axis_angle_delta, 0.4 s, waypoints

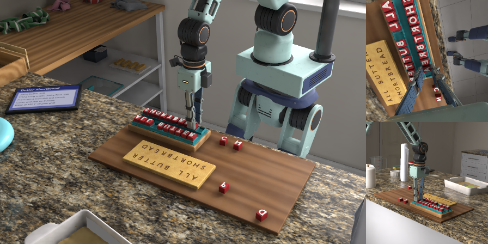R 443 8 72, 0 0 -100, -97 -23 0, 23. Base. Camera 1244 753 785, -59 -59 -55, -70 72 -2

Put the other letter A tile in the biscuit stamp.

position: 0.0 0.0 -0.7; gripper: 1.7
base: 0.0 0.0 0.0
